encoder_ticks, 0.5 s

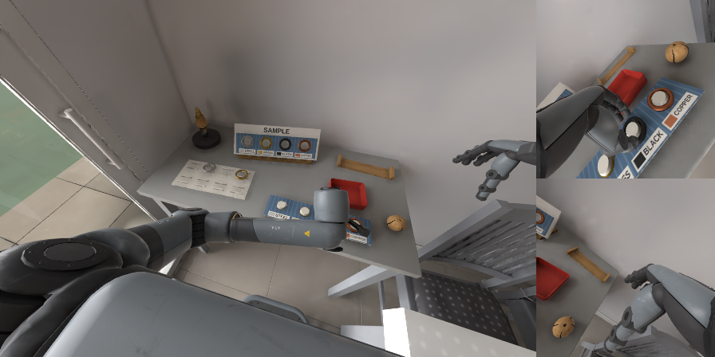R joints 38 111 -42 103 -79 47 -166, 533 -396 252, -1 1 -100, 100 -3 -1, 96, tips 17 -13 122, 29 106 123, 6 107 124, -18 107 121. L joints 35 16 -67 110 6 -86 62, 454 -110 54, 0 0 -100, -95 32 0, 39, tips 17 -19 123, 26 -74 125, 6 -74 124, -13 -40 67. Torso joints 695. Base. Camera 124 20 594, 61 17 -78, 26 -96 0
2479,3312,1571,3222,1148,2579,164,96,17,-13,122,29,106,123,6,107,124,-18,107,121,2442,2233,1288,3298,2114,1067,2756,39,17,-19,123,26,-74,125,6,-74,124,-13,-40,67,695,0,0,2048

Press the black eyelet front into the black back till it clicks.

2479,3312,1571,3222,1148,2579,164,96,17,-14,122,30,106,123,6,107,124,-18,107,121,2440,2233,1286,3294,2111,1073,2757,33,17,-22,123,26,-71,124,6,-72,125,-13,-40,67,695,0,0,2048
